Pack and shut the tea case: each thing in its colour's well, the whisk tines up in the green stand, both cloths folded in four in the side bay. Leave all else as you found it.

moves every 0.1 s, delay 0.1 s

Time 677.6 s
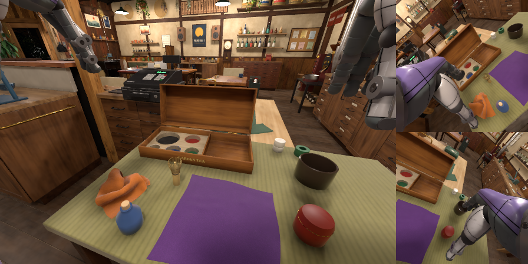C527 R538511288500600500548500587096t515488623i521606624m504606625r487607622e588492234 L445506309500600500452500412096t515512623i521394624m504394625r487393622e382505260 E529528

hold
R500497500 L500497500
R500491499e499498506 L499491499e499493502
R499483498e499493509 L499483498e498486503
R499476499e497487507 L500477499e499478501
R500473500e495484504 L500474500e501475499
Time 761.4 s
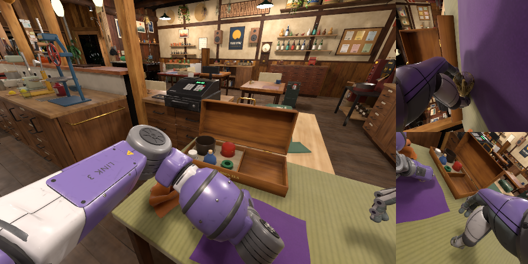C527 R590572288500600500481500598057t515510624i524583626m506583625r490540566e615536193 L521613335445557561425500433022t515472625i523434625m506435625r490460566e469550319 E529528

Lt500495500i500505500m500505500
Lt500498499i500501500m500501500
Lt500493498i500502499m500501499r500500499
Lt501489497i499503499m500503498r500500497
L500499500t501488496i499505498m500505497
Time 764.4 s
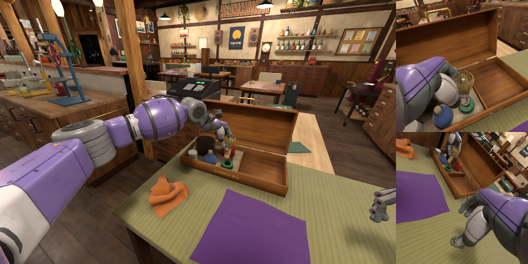C527 R590572288500600500481500598057t515510624i524583626m506583625r490540566e615536193 L528585378539590479452500412016t516468624i523436626m506438625r490457556e438546321 E529528

L501518506
L501512502
hold
hold
Lt500489497i499507498
hold
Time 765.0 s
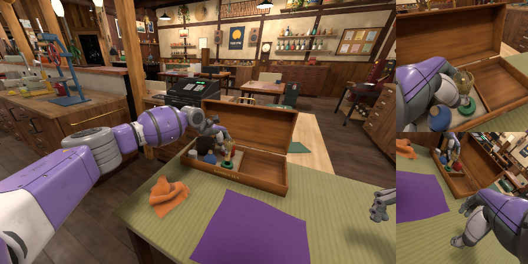C527 R590572288500600500481500598057t515510624i524583626m506583625r490540566e615536193 L529590381542588478453500412016t516468624i523436626m506438625r490457556e440550320 E529528

L500502499501500499500
L500504499
L500505499501500499500
L501504499502500499500
L501505499
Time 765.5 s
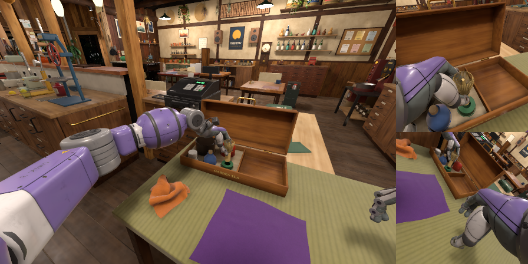C527 R590572288500600500481500598057t515510624i524583626m506583625r490540566e615536193 L529592380543588479453502412016t515468624i523437626m506438625r490457556e439551320 E529528

L500505498501501499500
L500505499
L500505500501500499500
L501505500
L500506500
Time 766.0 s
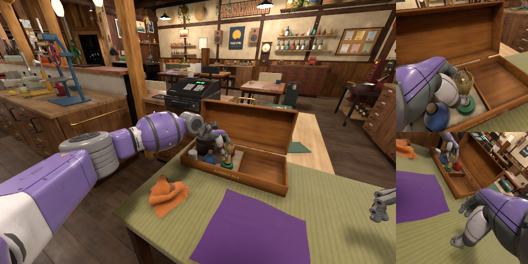C527 R590572288500600500481500598057t515510624i524583626m506583625r490540566e615536193 L529594380545587481452505412016t515468624i523437626m506438625r490457556e438553320 E529528

L500506500
L500505500
L500505500
L500505500
L500506500
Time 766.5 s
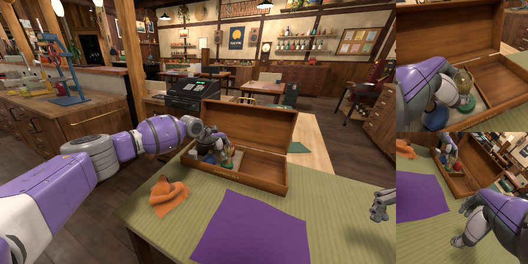C527 R590572288500600500481500598057t515510624i524583626m506583625r490540566e615536193 L529597380545587481453505412016t515468624i523437626m506438625r490457556e439554319 E529528

L500505500
L500505500
L500506500
L500506500
L500505500
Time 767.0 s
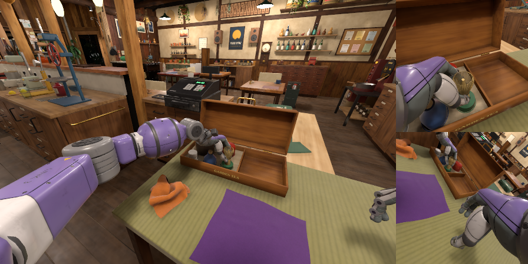C527 R590572288500600500481500598057t515510624i524583626m506583625r490540566e615536193 L529600380545587481453505412016t515468624i523437626m506438625r490457556e439556319 E529528

L500505500e500498500
L500505500
hold
L500502500
hold
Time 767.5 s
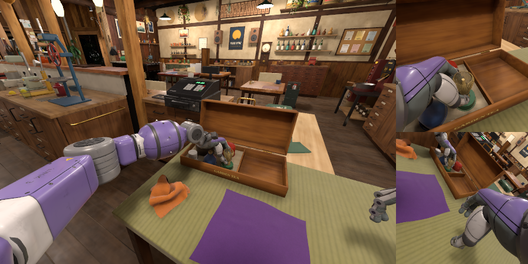C527 R590573288500600500481500598057t515510624i524583626m506583625r490540566e615536193 L529603380545587481453505412016t515468624i523437626m506438625r490457556e439556319 E529528

hold
E491507
E468525
E437550
E414568
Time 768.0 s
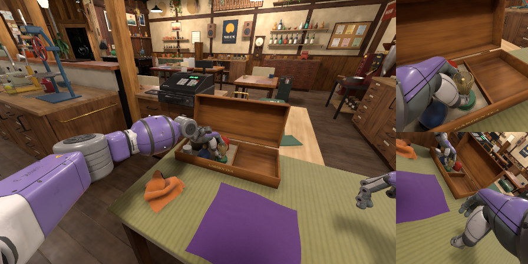C530 R586571294500600500474500597057t515510624i524583626m506583625r490540566e617534201 L519601382546587484459505409016t515468624i523437626m506438625r490457556e433555315 E525531

E410571
E429555
hold
hold
hold
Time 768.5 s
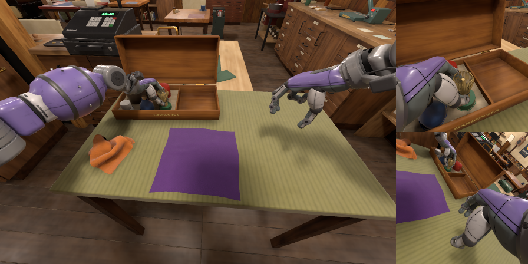C547 R555565324500600500441500581057t515510624i524583626m506583625r490540566e618528249 L461595381549587502495505400016t515468624i523437626m506438625r490457556e406548288 E503547

hold
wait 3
Rt500505500i500495500m500495500 Lt500495499i500504499m500502500
Lt500499500i500501500m500501500
Ri500495500m500495500 Lt500501500i500499500m500499500
Rt500502500i500499500m500499500 Lt500501500i500498500m500498500
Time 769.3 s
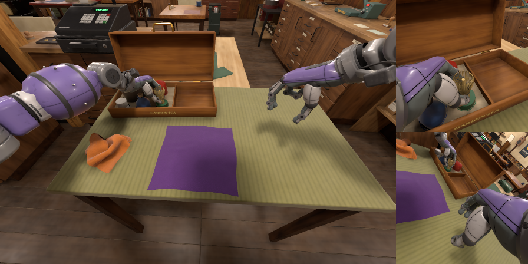C547 R554565325500600500440500580050t515514625i524579626m506579625r490540566e618528250 L459595381549587502496505400017t515469625i524436626m506438625r490457556e405548287 E503548

Rt500507499i499496499m500497499r500500499 Lt500502500i500498500m500497500
Rt500501500i500498500m500499500r500500501 Lt500503500i499497500m500497500
Ri500499500 Lt500508500i499492500m500492500r500501504
Rt500498500i500501500r500500501 Lt500513500i500488500m500487500r500502506
Lt500512500r500502507
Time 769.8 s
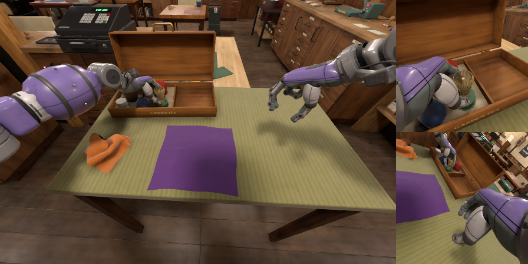C547 R554565325500600500440500580043t515518624i524576625m506576625r490540566e618528250 L459595381548587502496505400024t515472625i523433626m506434625r490457556e405548287 E503548

Lm500493500r500501505
Lr500500504
hold
hold
hold
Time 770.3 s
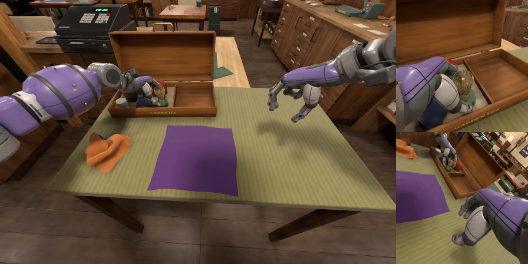C547 R554565325500600500440500580045t515517624i524576625m506576625r490540566e618528250 L459595381549587502496505400049t515485625i524422626m506421625r490459565e405548287 E503548

R497502500500502500500 L498493500
R493507499500505500500 L496481499
R487513498500509500500 L492468499
R481519497500514500500 L489458499
R476524496500517500500 L491456491500500502500
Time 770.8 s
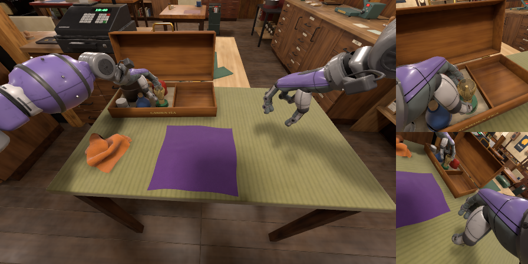C547 R550569324500600500448500586045t515517624i523576625m506576625r490540566e617528252 L457585381548587502496505400049t515486625i524422626m506421625r490459565e403545286 E503548

R475525496500518500500 L498467476499500506500
R475525496500518500500 L506483463499501510500
R474525496500519500500 L513498456499501512500e482487485
R475524497500519500500 L518508452499501512500
R477523497500519500500 L519511450499501513500
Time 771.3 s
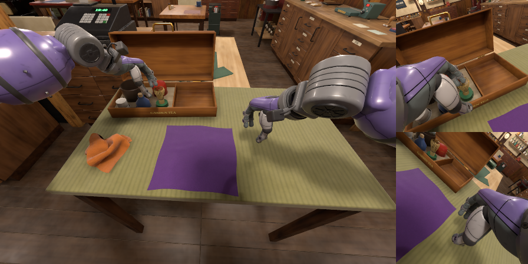C547 R536582322500600500480500598045t515517624i523577625m506576625r490540566e611533263 L458575364535594502495504400049t515486625i524422626m506421625r490459565e394536280 E503548

R480520497501518500500e478510526 L518511451499501513500
R483518497501517500500 L519511451499501513500
R485519497500513500500 L519513450499502513500
R487520498499506500500 L519515452498502513500e508500508
R490516499 L517521457498501512500e511502511
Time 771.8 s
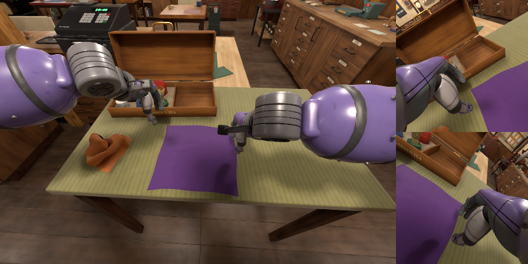C547 R527593321500600500508500600045t515517624i523577625m506576625r490540566e600540276 L467581338512599501493502400049t515486625i524422626m506421625r490459565e391536277 E503548

R495508500 L514529466499501509500e511509510
L509533477499501505500
L504527489
L501518497
L500508500
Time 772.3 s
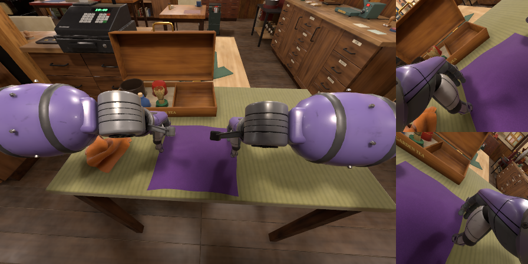C547 R525596321500600500508500600045t515517624i523577625m506576625r490540566e597542278 L471594325500600500491500400049t515486625i524422626m506421625r490459565e395541281 E503548

L500502500
hold
hold
R501510499501500500500 L500510500501500500500t500496500i500503500m500501500
R501520499 L500519501t500491499i500505499m500503499r500500499
R501523500501501500500 L500523500t500498500i500501500m500502500r500500501
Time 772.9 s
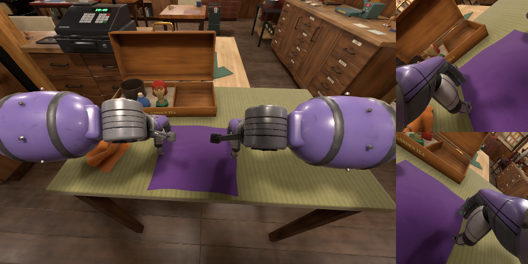C547 R525599320500600500508500600045t515517624i523577625m506576625r490540566e597543278 L471599324500600500491500400046t515484625i524423626m506422625r490459565e395543280 E503548

R500520500 L500521500i500499500
R499515500 L500515500501500500500i500498500e502505500
R500511500 L500510500t500502500
R500505500 L500504501
Rm501501500
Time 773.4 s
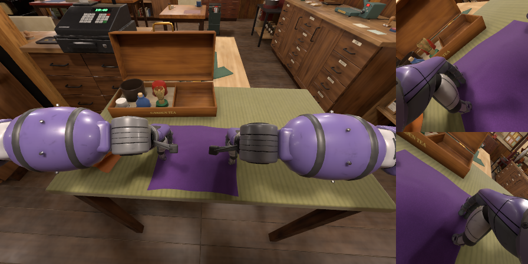C547 R525607321500600501509499600045t515517624i523577625m506576625r490540566e596549277 L471607325500600502491502400045t515483624i524423625m506423625r490459566e396547280 E503548

L500503500
hold
Rt500502500i500497500m500497500 Lt501497500i500503500m500503500
Rt500504500i500495500m500495500 Lt501495500i500505500m500505500
Li500505500m500505500
Rt500504500i500495500m500495500 Li500505500m500505500
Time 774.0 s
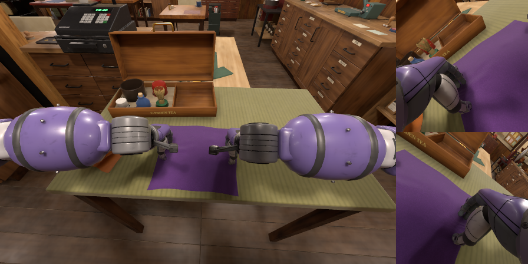C547 R525607321500600501509499600040t515518624i523573625m507573625r490540566e596549277 L471607325501600501491501400040t515482624i524427625m506427625r490459566e396547280 E503548

Rt500504500i500495500m500495500 Lt500495500i500505500m500505500
Ri500495500m500495500 Li500505500m500505500
Rt500504500i500495500m500495500 Lt500495500i500505500m500505500
Rt500504500i500495500m500495500 Lt501494500i500505500m500505500
Rt500504500i500495500m500495500 Li500505500m500505500
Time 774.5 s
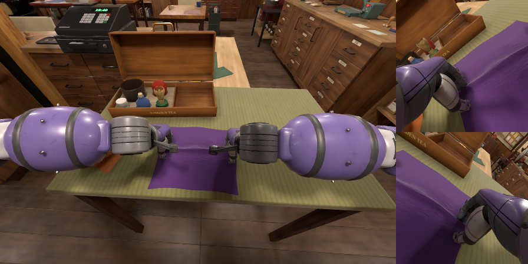C547 R525607321500600501509499600030t515521624i524566625m507566625r490540566e596549277 L471607325501600501491501400030t514479625i524434626m506434625r490459566e396547280 E503548

Rt500505500i500495500m500495500 Lt501494500i500506500m500505500
Ri500495500m500495500 Lt500493500i500506500m500505500
Rt500505500i500495500m500495500 Lt500493500i500506500m500505500
Rt500505500i500495500m500495500 Lt500493500i500506500m500505500
Rt500506500i500495500m500495500 Lt501493500i500506500m500505500
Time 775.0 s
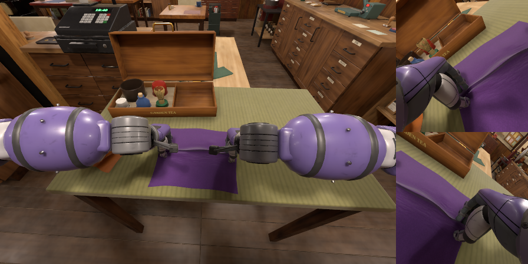C547 R525607321500600501509499600018t515525624i524558626m507558625r490540566e596549277 L471606325501600501491501400015t514473625i524443626m506442626r490459566e396547280 E503548

Rt501506500i500495500m500495500 Lt501492500i500506500m500505500
Rt501506500i500494500m500495500 Lt501492499i500507499m500505500
Rt500506500i500494500m500495500 Lt500491499i500506498m500506499
Rt500506500i500494499m500494500 Lt500492499m500506499
Rt500507500m500495500 Lt500494498i499502499m500502498
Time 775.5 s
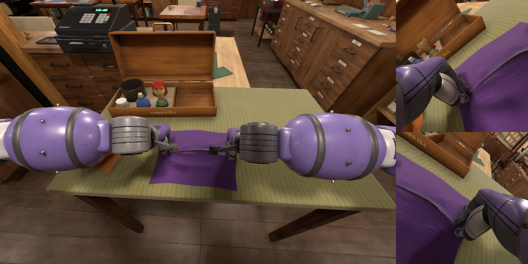C547 R525606321500600501509499600006t515530625i524551626m507552626r490540566e596549277 L471606325501600502491502400002t515467625i524451625m506449626r490459566e396547280 E503548

Rt500508499 Lt501488496i498505498m500504497r500500498
Rt501507498i499498499m499497498 Lt501483494i497508497m499507496r500500497
Rt501513496i499496498m499494497r500500498 Lt501482494
Rt502518494i498494497m499491495r500500497 Lr500500497
Rt502520494i498494497r500500497 Lr500500497
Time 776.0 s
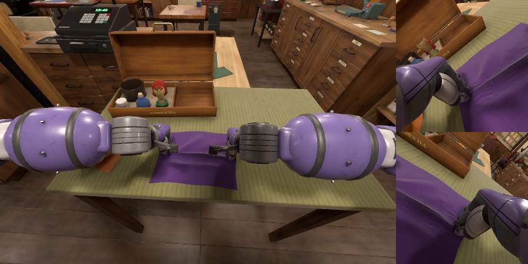C547 R525606321500600502509498600000t515532625i524546624m507549626r490540565e596549277 L471606325501600502491502400000t515465625i524453625m505450625r490459564e396547280 E503548

Rr500500497
Rm497492496r500500497 Lr500499497
R501502500r500500497 L499502500
R501496500499500500500r500500497 L499496500499500501500r500499497
R501491500498500500500r500501497e503491501 L499491500498500501500r500499497
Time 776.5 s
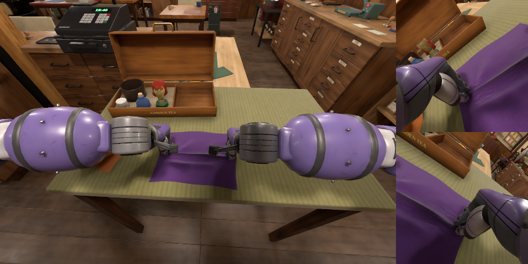C547 R525606321500600502509498600000t513533625i524545624m506548626r490540561e596549277 L471606325501600502491502400000t515465625i524453625m505451625r490458559e396547280 E503548

R501492500r500501497 L499492500
Lr500499498
Rr500501498 L499499500
hold
R501499500r500501499
Rr500501499
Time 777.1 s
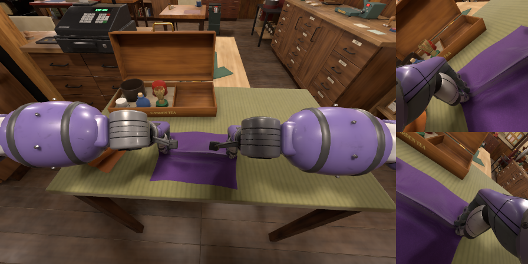C547 R525604320500600500509500600000t513533625i524545624m505548626r490542556e596546277 L471604325500600500491500400000t515464625i524452625m505451625r490457556e396545280 E503548

R501497502 L500498502
R502488507500499500500 L500488506500499500500
R502476513500498500500 L501476512500498500500
R503465520500498500500 L503465518500498500500
R505460525500498500500e501476504 L504460522500498500500e508479511
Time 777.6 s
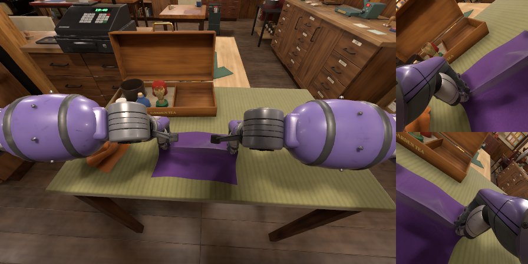C547 R525599323500600500508500600000t513533625i524545624m505548626r490543555e597544278 L472599327500600500493500400000t515464625i524452625m505451625r490457556e397543281 E503548

R506460530500497500500 L504461526500498500500e510478512
R506463534500497500500 L505463530500497500500
R506469537500498500500 L505470532
R506475539501498500500 L505477534500498501500
R507481541501498500500 L506481536500498500500
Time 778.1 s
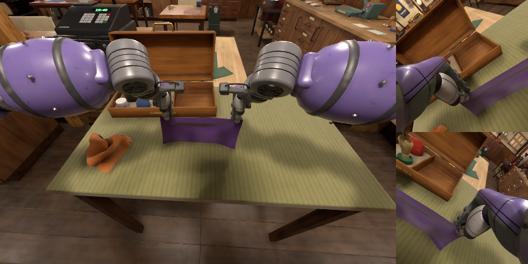C547 R528581337500600500504500600000t513533625i524545624m505548626r490543555e595533280 L474580340500600500497500400000t515464625i524452625m505451625r490457556e403534288 E503548

R507484542500497500500 L506485536500498500500
R507487538e487492509 L505488533501498500500e519492512
R506488534501498500500e487492509 L505490530501498500500e518492510
R504492525 L503492522
R503495516 L502495514
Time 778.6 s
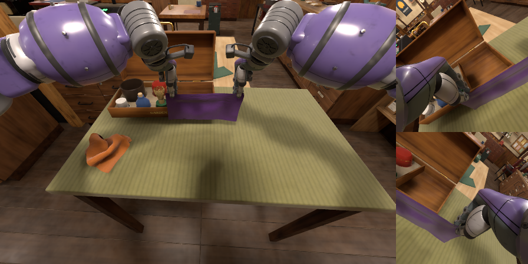C547 R531571359500600499499501600000t513533625i524545624m505548626r490543555e589529285 L477571359500600499501499400000t515464625i524452625m505451625r490457556e413530294 E503548

R502498508 L500499507
hold
hold
hold
hold
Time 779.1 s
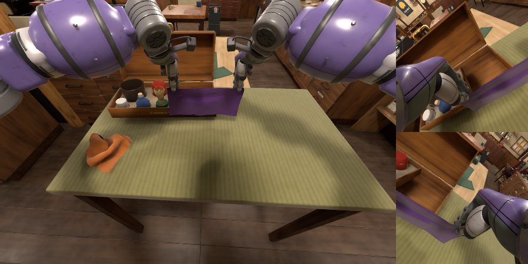C547 R532570364500600500499500600000t513533625i524545624m505548626r490543555e587529287 L478570363500600500501500400000t515464625i524452625m505451625r490457556e415529296 E503548

hold
R501502500 L500503500
R501512499502500500500 L500513499502500500500
R501524498504500500500 L499525498504500501500
R501533492506500500500 L499533492506500501500
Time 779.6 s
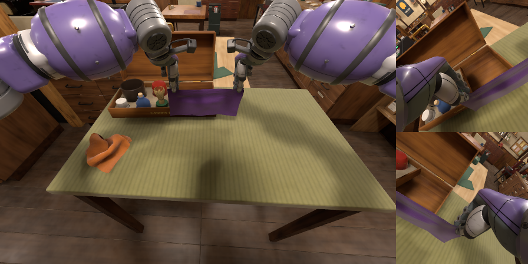C547 R532571364500600501499499600000t513533625i524545624m505548626r490543555e587530286 L478572363500600501501501400000t515464625i524452625m505451625r490457556e415530296 E503548

R501534486508500500500 L500535486508500500500
R501532479511500500500e519518485 L499532478511500500500e485518490
R501527474512500500500 L500527474512500500500e484516489
R501524471512500500500 L500525471512500500500e487518489
R502525469512500500500 L500526470512500500500
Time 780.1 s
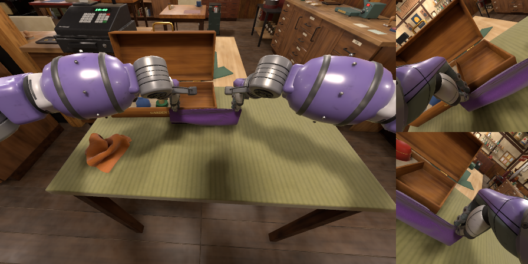C547 R532587356500598517499483598000t513533625i524545624m505548626r490543555e595539280 L478587355500599517501517401000t515464625i524452625m505451625r490457556e409539292 E503548

R502525470512500500500 L500525470512500501500
R501525471512500500500 L500524471512500501500
R501522473512500500500 L500521473512500500500
R501518476511500501500 L500518476511500500500e498518493
R501513481509500501500 L500514481509500500500
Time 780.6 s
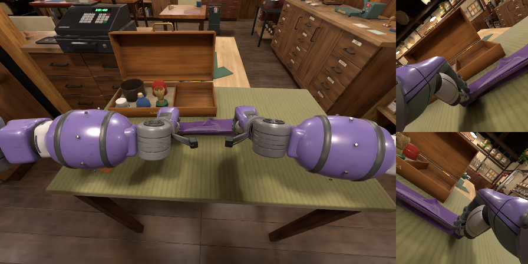C547 R532599342500592539499461592000t513533625i524545624m505548626r490543555e602551270 L478599341499592539501539408000t515464625i524452625m505451625r490457556e405552286 E503548

R501511484508500500500 L500511485508500500500
R501509487508500500500 L500508488507500500500
R501507489507500500500e502506493 L500507489506500501500
R501504494 L500504493
L500502498501500500500
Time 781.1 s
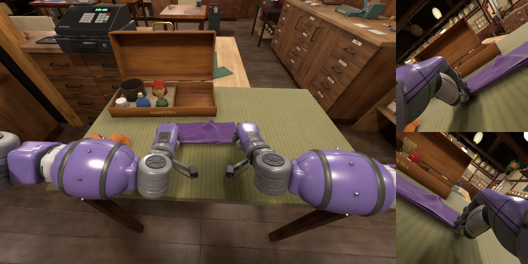C547 R533604334499585552499448585000t513533625i524545624m505548626r490543555e603558264 L479604333499585552501552415000t515464625i524452625m505451625r490457556e405558283 E503548

hold
hold
Rt503518494
Rt503513496i499500500m500497497r500499502 Lt501489496i498503498m501501498r500501502
Rt502504498i500508501m501508499r500499505 Lt500498499i500493501m501492500r500501505
Rt502497500i500516502m501515500r500496507 Lt499505500i500486501m501487501r501504507
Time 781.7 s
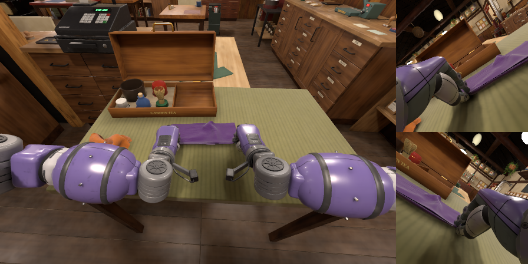C547 R533605333499585553499447585000t513534625i524547625m506548625r490542557e603558264 L479605332499585553501553415000t516463624i524450625m506450624r490458557e406559283 E503548

Rt501495500i501515500m501515500r500497507 Lt499508500i501484501m500487501r500502507
Ri500512500m500509500r500499506 Li499491500r500501506
Ri500505500m500503500 Lt500503500m500497500
Rt500497500i499501500 L500500500t500502500i499501499
R501499500t500497501 L499500500t500502501
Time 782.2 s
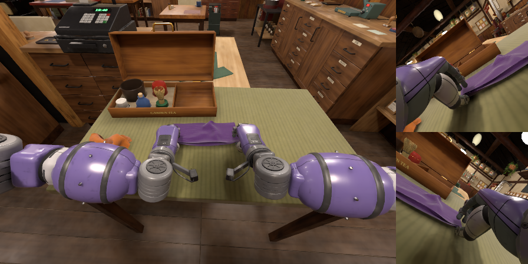C547 R533605334499585553499447585017t515532624i524564625m506564625r490540566e604558264 L478605333499585553501553415018t515469624i523436626m506436625r490460566e405559283 E503548

R508497500 L492497499
R516494500 L484494499t500502501
R518491499500499500500 L481492499
R515489498500497499500t500501500 L482491499500502501500t500499500
R509487496498493498500 L487491499498506502500e481483490
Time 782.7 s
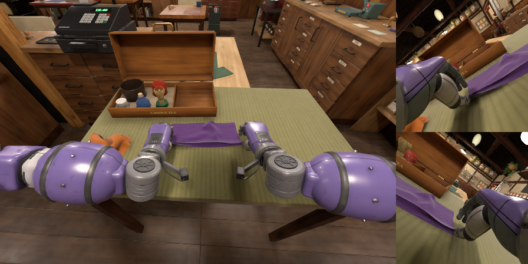C547 R538603333499585553499447585020t515529625i523564625m506564625r490540566e608555261 L473603332500585553501553415019t515471625i523437625m506436625r490460566e400557280 E503548

R501484494497488496500 L492491499496511503500e481478490
R496480492496485495500 L495489499495515504500
R492479490495483495500 L496488498495517505500
R489482488495482495500 L496488497494517505500
R487485488495482495500 L496487497494517505500
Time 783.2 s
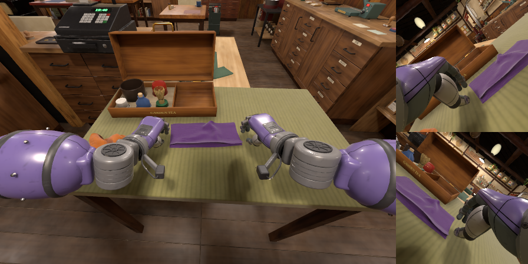C547 R538593329493588546473454585019t515530625i523564625m506564625r490540566e614545255 L469597331505589546477546414018t515470625i523437625m506436625r490460566e390546273 E503548

R485489487496483496500 L497487497494517504500
R484493487496483496500e501484502 L498489496495517504500
R482497486495483495500 L498491494495517504500
R481498485495483495500 L498492493494516505500
R480499484495482495500 L499493493494516505500
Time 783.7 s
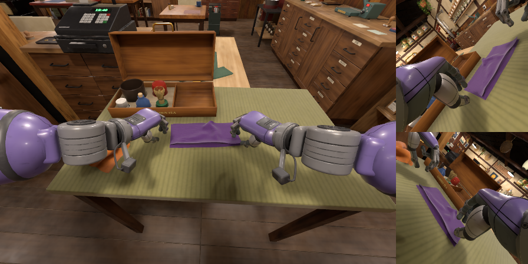C547 R529589321489593536444464574019t515530625i523564625m506564625r490540566e615537255 L467591328510593534447534422018t515470625i523437625m506436625r490460566e382535266 E503548

R479500484495482495500 L500495492494517505500e498481497
R479500485495483495500 L500497491494517504500e499479499
R479500485495483495500 L500497491494518504500
R480500485495483495500 L501498490495517505500
R479499485496483495500e485477520 L501498489495516505500e503487502
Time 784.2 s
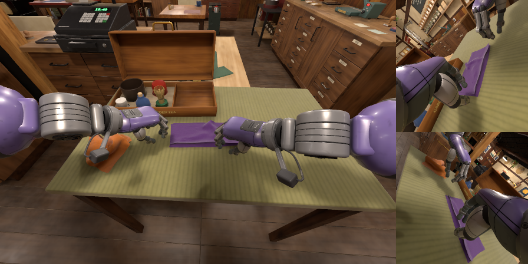C547 R517588312488596523420476555019t515530625i523564625m506564625r490540566e612530262 L467588323510597521423521440018t515470625i523437625m506436625r490460566e381525264 E503548

R479500484496482495500 L501499488494517505500e502495502
R479500484495482495500 L502500488494517505500
R479500485495483495500 L502501488494517505500
R479500485495483495500 L502501487494517505500
R479499484495483495500 L502499487494518505500
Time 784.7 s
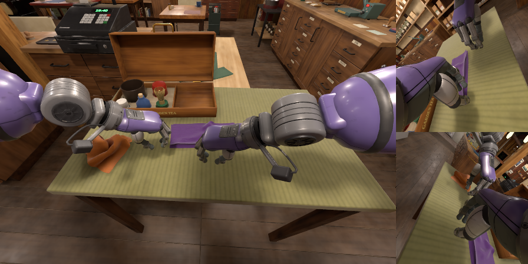C547 R506589304491599512404488527019t515530625i523564625m506564625r490540566e602518273 L468589317506599509407508465018t515470625i523437625m506436625r490460566e383521266 E503548

R479500484495483495500 L502500487495517504500
R479500484495483495500 L502500489495514503500
R479500485496484496500 L501500492496511503500
R483500487496486496500
R488500490497489497500
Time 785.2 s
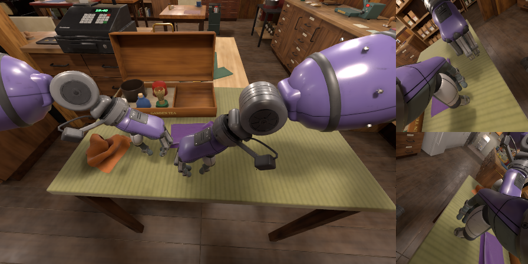C547 R496589295498600502400498497019t515530625i523564625m506564625r490540566e588511283 L469589311500600500401500490018t515470625i523437625m506436625r490460566e386521270 E503548

R493499494498494499500 L500500499500500500500
hold
R500500500
hold
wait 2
B504499499
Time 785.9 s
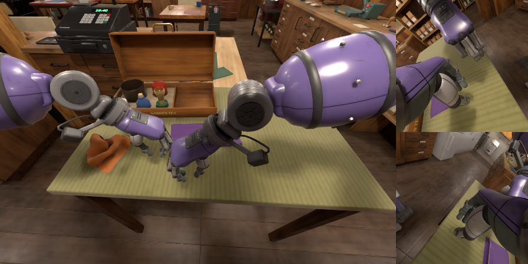C547 R493589293500600500401500490019t515530625i523564625m506564625r490540566e584513286 L469589310500600500401500490018t515470625i523437625m506436625r490460566e386521270 E503548

B514496496
B528493492
B541489489
B551486487
B557484485
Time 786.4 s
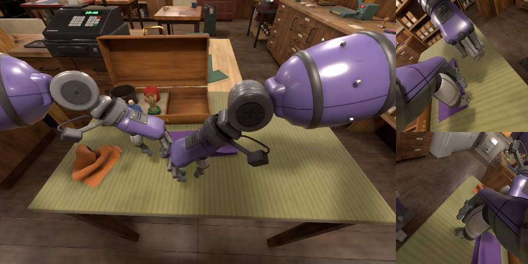C547 R493589293500600500400500490019t515530625i523564625m506564625r490540566e583513284 L469589311500600500401500490018t515470625i523437625m506436625r490460566e385521267 E503548

B558483484
B554485485
B546487487
B535490490
B521494494
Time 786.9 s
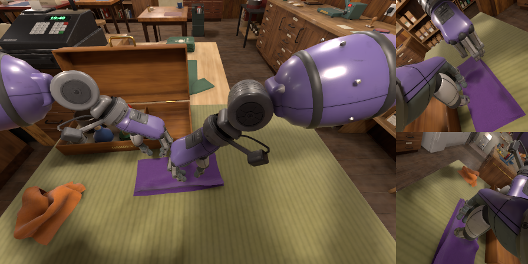C547 R493589293500600500401500490019t515530625i523564625m506564625r490540566e584513285 L468589310500600500401500490018t515470625i523437625m506436625r490460566e386521270 E503548

hold
L499499498
hold
hold
hold
